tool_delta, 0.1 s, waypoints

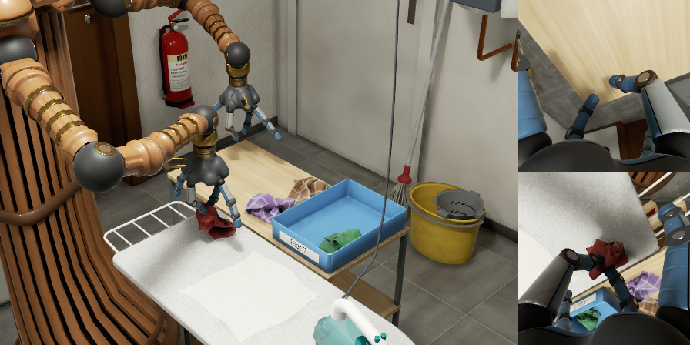R -171 1137 1698, -3 100 2, 64 0 77, 0, tips 0 -12 175, 116 0 177, 1 8 172, -116 0 177. L -86 1145 2160, 0 100 0, -50 0 -87, 34, tips 0 27 179, 146 0 157, 0 -27 179, -146 0 158. Base. Camera 2124, -1 52 86, 100 2 0

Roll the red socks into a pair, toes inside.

R501500480500500499499t500515490i500500500m499480486r500500500 L500500500501500499501i500500500m500500500r500500500 B500500500
